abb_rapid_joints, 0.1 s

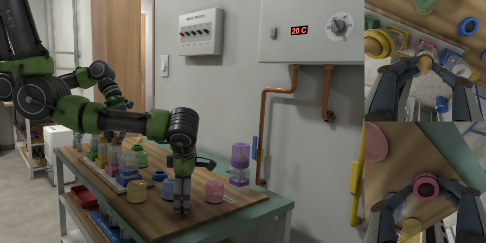R joints 41 7 79 40 -87 87, 445 -446 39, 0 0 -100, -65 -76 0, 48, tips 0 -33 145, 12 32 146, -12 33 146. L joints -40 2 104 22 -73 146, 397 -102 151, -1 0 -100, 27 -96 0, 23, tips 0 21 145, 12 -20 146, -12 -18 146. Torso joints 689. Base. Camera 11 -1039 400, 57 80 -18, 81 -58 2
T_ROB_R: MoveAbsJ [41.2,6.9,79.3,40.0,-87.5,86.8], vmax, fine, tool0;
T_ROB_R: g_MoveTo 48.0;
T_ROB_R: Set_thumb [0.0,-32.5,144.9];
T_ROB_R: Set_index [11.5,32.4,146.4];
T_ROB_R: Set_middle [-11.5,32.6,146.2];
T_ROB_L: MoveAbsJ [-40.3,2.2,103.7,22.4,-72.7,146.1], vmax, fine, tool0;
T_ROB_L: g_MoveTo 23.2;
T_ROB_L: Set_thumb [0.0,21.1,145.1];
T_ROB_L: Set_index [11.5,-20.3,146.3];
T_ROB_L: Set_middle [-11.5,-18.0,146.4];
Set_torso [689.4];
Set_base [0.0,0.0,0.0];

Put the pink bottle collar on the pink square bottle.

T_ROB_R: MoveAbsJ [39.8,4.3,91.4,40.0,-93.6,94.3], vmax, fine, tool0;
T_ROB_R: g_MoveTo 33.0;
T_ROB_R: Set_thumb [0.0,-25.8,143.6];
T_ROB_R: Set_index [11.5,25.5,145.6];
T_ROB_R: Set_middle [-11.5,26.7,145.3];
T_ROB_L: MoveAbsJ [-40.2,2.2,104.1,22.4,-73.0,146.2], vmax, fine, tool0;
T_ROB_L: g_MoveTo 27.8;
T_ROB_L: Set_thumb [0.0,24.1,145.1];
T_ROB_L: Set_index [11.5,-23.3,146.3];
T_ROB_L: Set_middle [-11.5,-21.0,146.4];
